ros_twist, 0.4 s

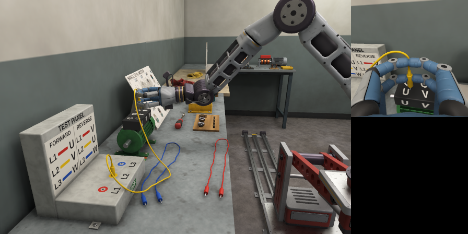R 173 -792 229, 14 -99 -7, -99 -14 1, 0, tips 19 -7 130, 18 5 130, -18 11 129, -18 -11 129. Base. Camera 1052 -494 458, -93 -16 -32, -16 99 -1

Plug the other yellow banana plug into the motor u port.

twist: {linear: {x: 0.020, y: -0.080, z: -0.016}, angular: {x: -0.13, y: -0.04, z: -0.09}}
gripper: {position: 0.000}
thumb: {thumb_x: 0.000, thumb_y: 0.000, thumb_z: 0.000}
index: {index_x: 0.000, index_y: 0.000, index_z: 0.000}
middle: {middle_x: 0.000, middle_y: 0.000, middle_z: 0.000}
ring: {ring_x: 0.000, ring_y: 0.000, ring_z: 0.000}
cmd_vel: {linear: {x: 0.000, y: 0.000}, angular: {z: 0.000}}
